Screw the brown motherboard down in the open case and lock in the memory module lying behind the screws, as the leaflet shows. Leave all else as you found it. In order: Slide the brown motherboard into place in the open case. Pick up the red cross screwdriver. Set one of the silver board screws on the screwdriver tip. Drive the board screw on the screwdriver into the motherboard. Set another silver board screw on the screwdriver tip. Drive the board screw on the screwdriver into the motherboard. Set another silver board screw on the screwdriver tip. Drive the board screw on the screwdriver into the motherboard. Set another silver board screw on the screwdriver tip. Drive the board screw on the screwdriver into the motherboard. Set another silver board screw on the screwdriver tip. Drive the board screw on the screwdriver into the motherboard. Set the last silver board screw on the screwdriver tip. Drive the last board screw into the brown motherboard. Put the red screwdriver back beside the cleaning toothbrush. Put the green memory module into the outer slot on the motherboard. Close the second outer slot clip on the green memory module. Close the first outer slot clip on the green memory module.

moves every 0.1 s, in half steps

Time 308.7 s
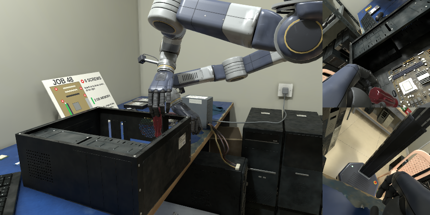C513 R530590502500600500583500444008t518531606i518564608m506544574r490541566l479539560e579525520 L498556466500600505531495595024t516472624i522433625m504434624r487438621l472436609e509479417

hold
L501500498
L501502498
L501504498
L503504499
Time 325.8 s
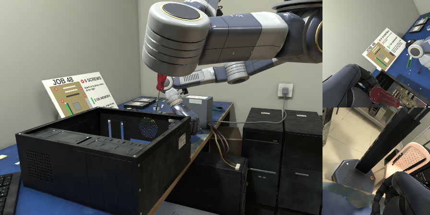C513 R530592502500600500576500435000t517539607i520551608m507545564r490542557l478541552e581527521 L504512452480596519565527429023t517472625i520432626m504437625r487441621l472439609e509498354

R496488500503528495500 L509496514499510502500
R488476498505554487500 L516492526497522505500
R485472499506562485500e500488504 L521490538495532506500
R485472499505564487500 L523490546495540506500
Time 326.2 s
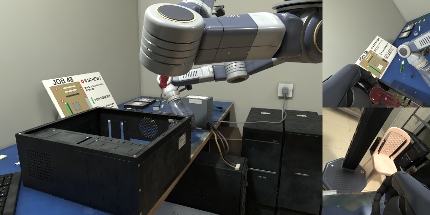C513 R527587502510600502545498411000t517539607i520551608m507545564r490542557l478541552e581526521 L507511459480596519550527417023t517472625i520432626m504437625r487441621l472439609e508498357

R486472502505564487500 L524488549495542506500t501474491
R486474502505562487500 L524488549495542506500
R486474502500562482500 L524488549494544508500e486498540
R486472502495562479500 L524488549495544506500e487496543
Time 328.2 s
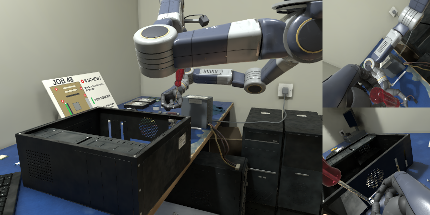C513 R513563502519556419402509484000t517539607i520551608m507545564r490542557l478541552e605539531 L520516493487597522456514411023t515472625i520432626m504437625r487441621l472439609e501503392

hold
hold
L502496496
R502498496
hold
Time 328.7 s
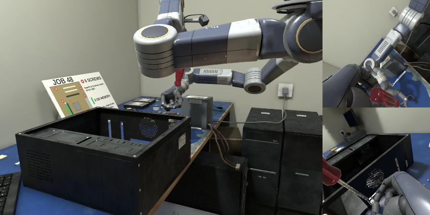C513 R513563502519556420402509483000t517539607i520551608m507545564r490542557l478541552e605539531 L520515493487597522456514411023t515472625i520432626m504437625r487441621l472439609e501503391

R502500496
hold
hold
L502502496
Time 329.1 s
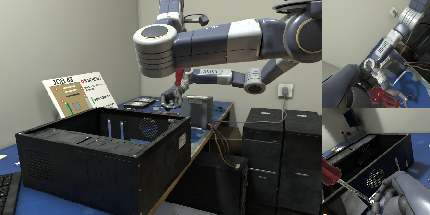C513 R513563502519556420402509483000t517539607i520551608m507545564r490542557l478541552e605539531 L520515493487597522456514411023t515472625i520432626m504437625r487441621l472439609e501503391

L499504497
L499504497
L501504498
hold
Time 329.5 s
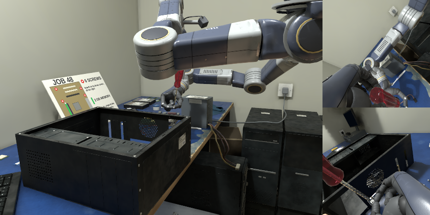C513 R513563502519556420402509483000t517539607i520551608m507545564r490542557l478541552e605539531 L519517493487597522456514411023t515472625i520432626m504437625r487441621l472439609e501503391

L503500499
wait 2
L501504498
L498510499
Rt502504498
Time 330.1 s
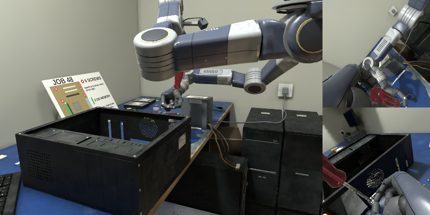C513 R513563502519556420402509483000t517539607i520551608m507545564r490542557l478541552e605539531 L519518493487597522456514411023t515472625i520432626m504437625r487441621l472439609e502505391

hold
hold
Rt501503498 L504500497
Rt500501499i500499499
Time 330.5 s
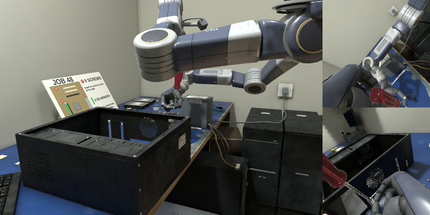C513 R513563502519556420402509483000t518539607i520551608m507545564r490542557l478541552e605539531 L519518493487597522456514411023t515472625i520432626m504437625r487441621l472439609e502505391

Rt500499500i500501500
Rt500498500i500502500
Rt500496500i500504500
Rt500491500i499511500m500499503r500500502l500500502
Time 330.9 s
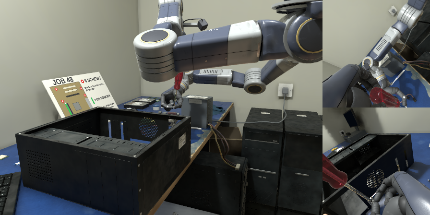C513 R513563502519556419402509483000t518537607i519553608m507545564r490542557l478541552e605539531 L519519493487597522456514411023t515472625i520432626m504437625r487441621l472439609e502505391

Rt500493500m500500506
Ri499507500m500500506r500498506l501498505
Rt500499500m500500506l500499503
Ri499501500m500499504r500499505l500500503
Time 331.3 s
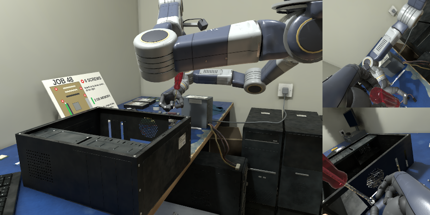C513 R513563502519556420402509483008t518530607i518563608m507544571r490540563l479540556e605539531 L519518493487597522456514411023t515472625i520432626m504437625r487441621l472439609e502505391

Rm500499503r500500502l500500502
Rr500500502
hold
Rl500500501
hold
R503498499 L502494496
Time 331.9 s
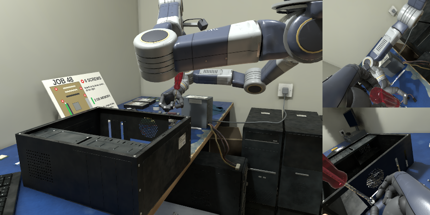C513 R513563502519556420402509483008t518530606i518564608m507543574r490540566l478540559e605539531 L519518493487597522456514411023t515472625i520432626m504437625r487441621l472439609e502505391

R501494503l501500501 L502478492e498480499
R500490509m500500501 L500462482500494500500
R498486512 L482462461504476497500
R498484517 L461474441507458495500
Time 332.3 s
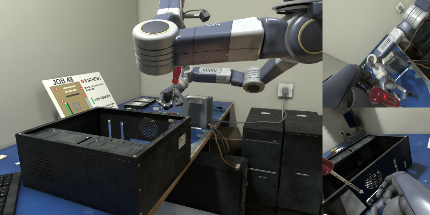C513 R513561504519556419402509483008t518530606i518564608m507543574r490540566l479540559e604538532 L516512487485596522468516407023t515472625i520432626m504437625r487441621l472439609e501501386

R497484519e488476510 L442484429508444493500
R495484518 L435492426508440493500
R497480519 L435496426508438493500e517498416
R499478515 L437496426508438493500e520492427
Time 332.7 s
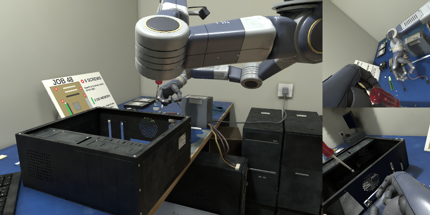C513 R511557509519556420402509483008t518530606i518564608m507543574r490540566l479540559e602534534 L501510471481596521514523404023t515472625i520433626m504437625r487441621l472439609e504501367

R501476512 L439494427508438493500e520498440
R501476507 L438496429508438493500e520496449
R502478505 L439496432508442493500e519494456
R502480501 L444494435506446492500e516488465
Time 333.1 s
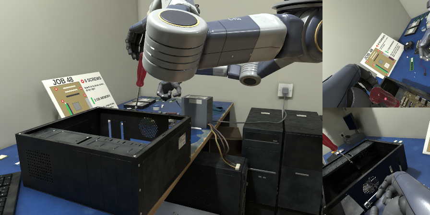C513 R511553510519556420402509483008t518530606i518564608m507543574r490540566l479540559e601531535 L487509455478596518556527422023t515472625i520433626m504437625r487441621l472439609e509500355

R503482499 L451496443505452494500t502474491i500521493m501504499
R503484499 L461496455505460496500
R502488501 L472496467504470497500
R502490501 L481496476503480499500
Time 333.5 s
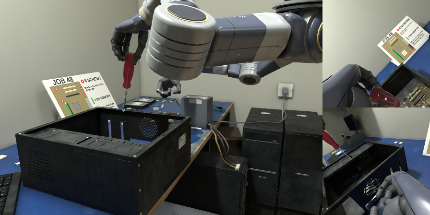C513 R511550511519556420402509483008t518530606i518564608m507543574r490540566l479540559e601530535 L478509446477596515576528442023t514472625i522433626m504436626r487441621l472439609e511499350

R503494499 L490498488500490500500
L500498496t504475492
hold
hold
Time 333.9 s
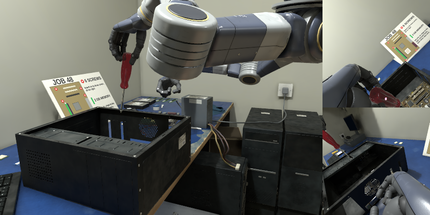C513 R511549511519556420402509483008t518530606i518564608m507543574r490540566l479540559e601530535 L477509445476596514578527444023t514472625i522433626m504436626r487441621l472439609e511498350

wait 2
L502498501t505476492
L504498502
hold
Lt504474492
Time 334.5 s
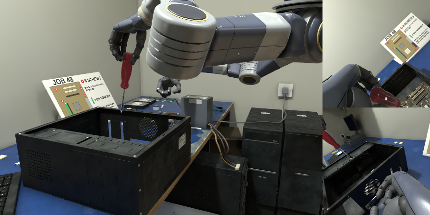C513 R511549511519556420402509483008t518530606i518564608m507543574r490540566l479540559e601530535 L477509445476596514578527444023t515472625i522433626m504436626r487441621l472439609e511498350

L503498499
hold
B500500497
Lt504475492 B500500486
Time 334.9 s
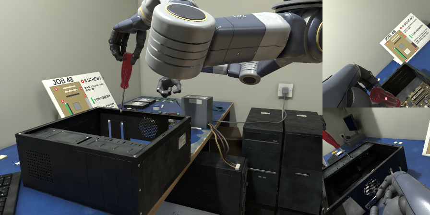C513 R512549511518556419402509484008t518530606i518564608m507543574r490540566l479540559e601530535 L477509446476596514578527443023t515472625i522433626m504436626r487441621l472439609e511498351

Lt504476492i498520493 B500501471
B500501457
Lt504477492 B501501446
B501501437
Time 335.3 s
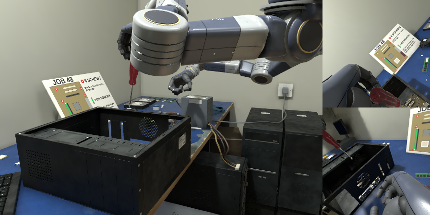C513 R525549526507556418400509498008t518530606i518564608m507543574r490540566l479540559e615530537 L482509466479596517569527433023t516472625i521433626m504436625r487441621l472439609e503498365

R504498500 B501501432
Lt503475492i499521493 B501501430
Lt503473491i499522493m500505498 B501501431
Lt503472490i499522492 B500501436
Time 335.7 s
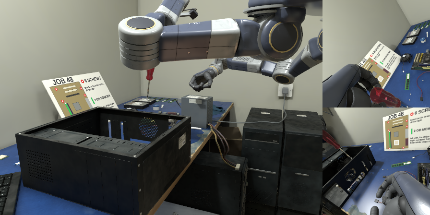C513 R549549544489556418402509520008t518530606i518564608m507543574r490540566l479540559e639530535 L494509495483596521553527419023t516472625i522433626m504437625r487441621l472439609e493498391

Lt503473490 B500500445
Lt503473491m501505498 B501500455
B501500468
B500501483
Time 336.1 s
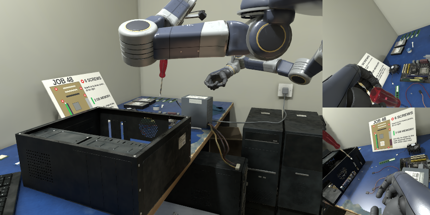C513 R565549551479556420405509531008t518530606i518564608m507543574r490540566l479540559e655530532 L504509509485596523543527414023t516472625i522433626m504437625r487441621l472439609e490498410

B500501494
Lt504474491i498521493m500504498 B501502496
B502502495
Lt504475492
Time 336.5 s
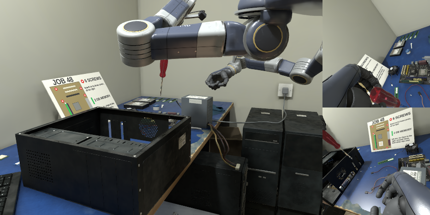C513 R566549552478556420406509533008t518530606i518564608m507543574r490540566l479540559e656530531 L505509511486596524541527413023t516472625i522433626m504437625r487441621l472439609e489498412

Lt504474491 B500501499
B500501499
B501501497
B501501496
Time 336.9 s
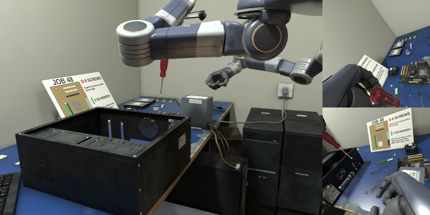C513 R566549553477556421406509533008t518530606i518564608m507543574r490540566l479540559e657530531 L505509512486596524540527413023t516472625i522433626m504437625r487441621l472439609e488498413

B501502496
B501502495
B502502494
B502503493
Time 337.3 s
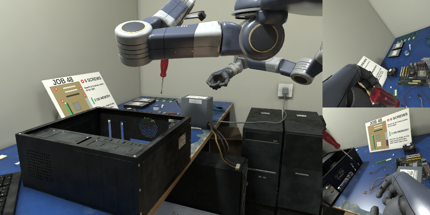C513 R567549554476556421407509535008t518530606i518564608m507543574r490540566l479540559e657530530 L505509514487596524539527412023t516472625i522433626m504437625r487441621l472439609e487498415

B502503493
B502503492
B502503492
B502504492
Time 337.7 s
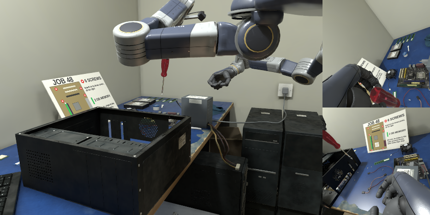C513 R569549555474556422408509537008t518530606i518564608m507543574r490540566l479540559e658530529 L506509517487596524537527411023t516472625i522433626m504437625r487441621l472439609e485498418

Lt504473490i498522492 B502504492
B502504491
B503503492
B503503492
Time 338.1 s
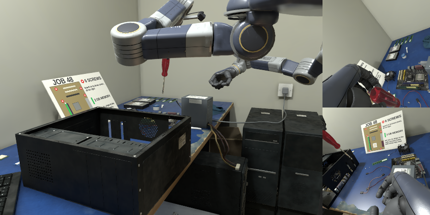C513 R570549556472556422409509540008t518530606i518564608m507543574r490540566l479540559e659530529 L506509520488596525535527410023t516472625i522433626m504437625r487441621l472439609e483498422

Lt504472490i498523492m501505498 B502503492
B499499503
hold
hold
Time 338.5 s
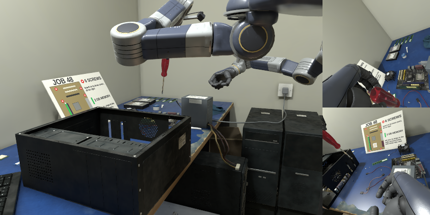C513 R570549556472556422408509539008t518530606i518564608m507543574r490540566l479540559e659530529 L506509520488596525535527410023t517472625i521432626m504437625r487441621l472439609e483498422

Lt503472490
hold
hold
hold
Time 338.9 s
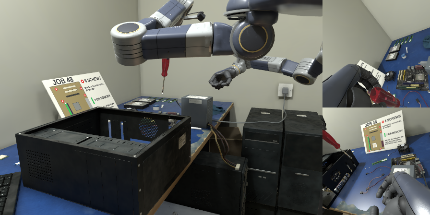C513 R570549557472556422409509539008t518530606i518564608m507543574r490540566l479540559e659530529 L506509520488596524535527410023t517472625i521433626m504437625r487441621l472439609e483498422

hold
hold
hold
hold
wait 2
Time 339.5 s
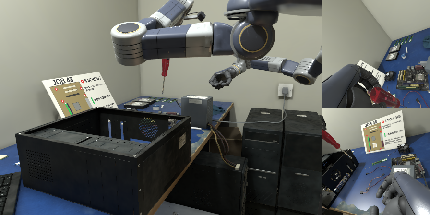C513 R570549556472556422409509539008t518530606i518564608m507543574r490540566l479540559e659530529 L506509520488596525535527410023t517472625i521433626m504437625r487441621l472439609e483498422

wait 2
B500500501
B499498504
B498497507
B498496508
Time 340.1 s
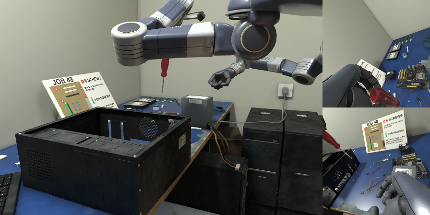C513 R569549556473556422408509538008t518530606i518564608m507543574r490540566l479540559e659530529 L506509518487596524536527411023t517472625i521433626m504437625r487441621l472439609e484498420

B498497506
L496498491500498500500 B501501498
L479500475500492500500
L458502460500486500500
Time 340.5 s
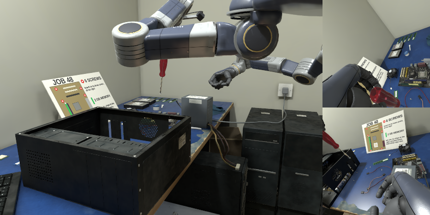C513 R570549556473556422408509538008t518530606i518564608m507543574r490540566l479540559e659530529 L503509515486596524540527412023t517472625i521433626m504437625r487441621l472439609e484499418

L442502443500480500500e502510445
L437500426500476500500t502472490e506512433
L432500422500474500500e509512426
L430500423500474500500e514512430
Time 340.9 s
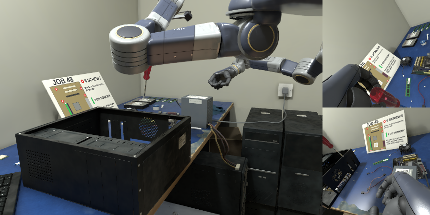C513 R569549556473556422408509538008t518530606i518564608m507543574r490540566l479540559e659530529 L489510501483596522553527420023t516472625i521433626m504436625r487441621l472439609e485502403

L426502425500472500500e516514434
L426504425499472502500
L426502425499472502500
L427500424500474500500e522512448
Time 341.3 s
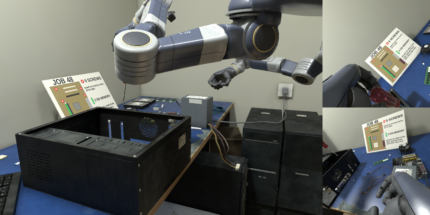C513 R569549556473556422408509538008t518530606i518564608m507543574r490540566l479540559e658530529 L470511483478596517571527435023t516472625i521433626m504436625r487441621l472439609e490506389

L427500424500474500500e523508451
L427500424500472500500e521508459
L427502424499472502500e520508465
L428506431498472499500e516504474
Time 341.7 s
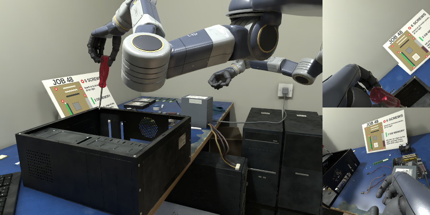C513 R569549556473556422408509538008t518530606i518564608m507543574r490540566l479540559e658530529 L453512466475596512583527451023t516472625i521433626m504436625r487441621l472439609e495508379

L424518442496470491500e504498493
L425536463494466481500e487494520
L431560493492460469500e469486551
L448572513493452467500e462488573
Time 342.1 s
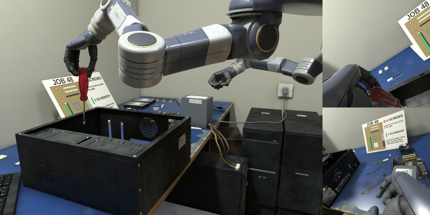C513 R569549555473556422408509538008t518530606i518564608m507543574r490540566l479540559e658530529 L437522459492600502597508476023t516472625i521433626m504436625r487441621l472439609e493506382

L475566514497438480500e469496567
L496556507498428495500e477504562
L506548501500424500500e480510564
L509546500499424502500e483512568
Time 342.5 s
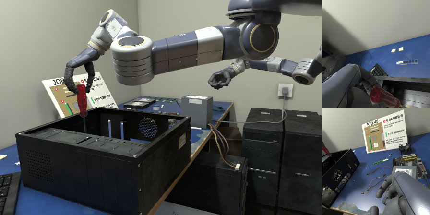C513 R569549556473556422408509538008t518530606i518564608m507543574r490540566l479540559e659530529 L435535461498600500595502530023t516472625i521433626m504436625r487441621l472439609e488507396

L506542501499424502500e484510573
L505534503500426500500e488508575
L504524505498426499500e490494580
L507518504498424499500e489450569
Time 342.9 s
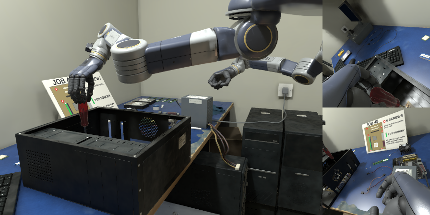C513 R569549556473556422408509538008t518530606i518564608m507543574r490540566l479540559e658530529 L436543462499600498564502577023t516472625i521433626m504436625r487441621l472439609e485509411

L508512502500424500500e491422565
Re497492501 L504508500500424500500e498422569
Re499494502 L504510500500426500500e507436578
L503508499502438501500e509458570
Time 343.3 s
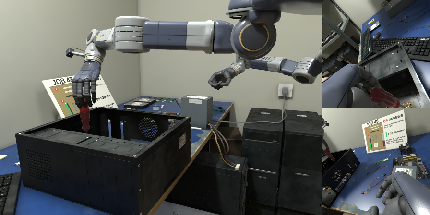C513 R569549556473556422408509538008t518530606i518564608m507543574r490540566l479540559e659529529 L436546462500600497512503599023t516472625i521433626m504436625r487441621l472439609e485493426

L502500501502466501500e508482540
hold
hold
hold
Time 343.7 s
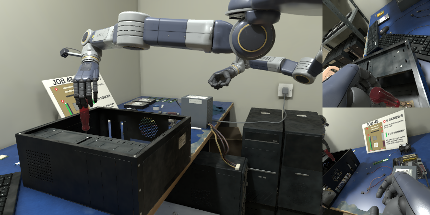C513 R569549556473556422408509538008t518530606i518564608m507543574r490540566l479540559e659529529 L436546462500600498502502600023t516472625i521433626m504436625r487441621l472439609e485490430

hold
L504518502
L501536503
L501536503499500502500
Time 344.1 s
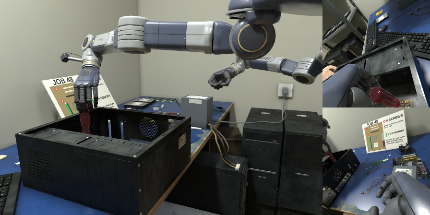C513 R569549556473556422408509538008t518530606i518564608m507543574r490540566l479540559e659529529 L436552462501600497503503600023t516472625i521433626m504436625r487441621l472439609e485493431

L502528501
L504514497
hold
L504496497
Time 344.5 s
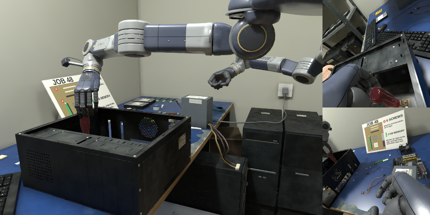C513 R569549556473556422408509538008t518530606i518564608m507543574r490540566l479540559e659529529 L436555462500600497503503600023t516472625i521433626m504436625r487441621l472439609e485495431

hold
L503498499
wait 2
L504500497
L504502500
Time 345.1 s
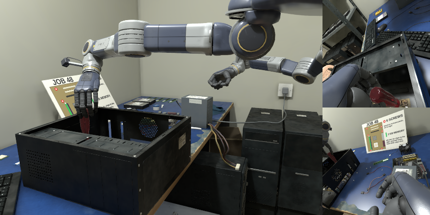C513 R569549556473556422408509538008t518530606i518564608m507543574r490540566l479540559e659529529 L436555463500600497503503600023t516472625i521433626m504436625r487441621l472439609e485496431

L504502500
L503502499
hold
L504500497
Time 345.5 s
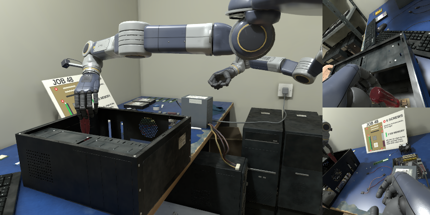C513 R569549556473556422408509538008t518530606i518564608m507543574r490540566l479540559e659529529 L436556463500600497503503600023t516472625i521433626m504436625r487441621l472439609e485496432

hold
hold
L503500499
hold
L503500499500506500500
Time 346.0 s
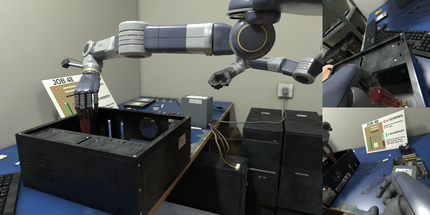C513 R569549556473556422408509538008t518530606i518564608m507543574r490540566l479540559e659529529 L436556463500600497503503600023t516472625i521433626m504436625r487441621l472439609e485496432

L504500497500538500500t504472490m501505499e496486464
Re493504501 L503502495502574501500
L504502493502588501500e494470420
L503500495500590500500e501470420
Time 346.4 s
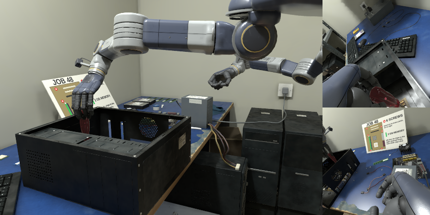C513 R569549556473556422408509538008t518530606i518564608m507543574r490540566l479540559e659530529 L436556462498600498547502588023t516472625i521432626m505436625r487441621l472439609e484491418

L500502496500592500500
L500502496500590500500e512476416
L500502496500590500500t503473491m500504499
L500502496500590500500
